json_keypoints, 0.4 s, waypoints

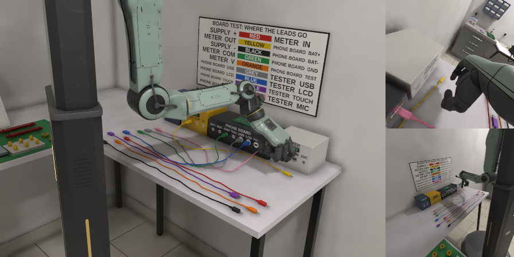R 531 -26 59, 15 10 -98, 44 -90 -3, 19, tips 22 30 128, 23 83 130, 8 53 89, -13 49 80. Base. Camera -195 -1003 643, 36 85 -38, 93 -38 3
{"arm": {"points": [512.8, -38.0, 177.1, 522.4, -8.4, 59.6, 539.4, -43.2, 58.6], "thumb": [21.8, 30.0, 128.4], "index": [22.9, 83.0, 130.3], "middle": [8.1, 52.7, 89.4], "ring": [-13.3, 48.7, 79.8]}, "base": [0.0, 0.0, 0.000]}

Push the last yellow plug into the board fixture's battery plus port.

{"arm": {"points": [513.9, -50.4, 161.7, 524.2, -20.2, 44.4, 542.2, -55.4, 43.6], "thumb": [21.7, 29.8, 128.4], "middle": [7.4, 52.9, 90.0], "ring": [-13.3, 48.7, 79.9]}}
